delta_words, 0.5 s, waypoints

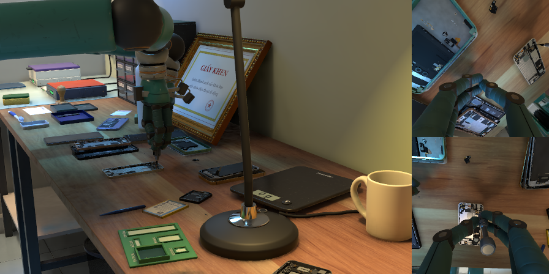R -119 324 1235, 0 100 0, 54 0 -84, 3, tips 0 -10 145, 12 10 146, -12 12 146. L -137 354 1381, -20 95 -23, -34 -29 -90, 0, tips 0 6 145, 12 -4 146, -12 -3 146. Base. Camera 391, -1 25 97, 100 2 0

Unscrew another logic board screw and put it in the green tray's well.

R down 4 away 1 tipaway 0 close 3t500514493i500493497m500484493 L right 0t500498499i500502499m500502500 B500500500
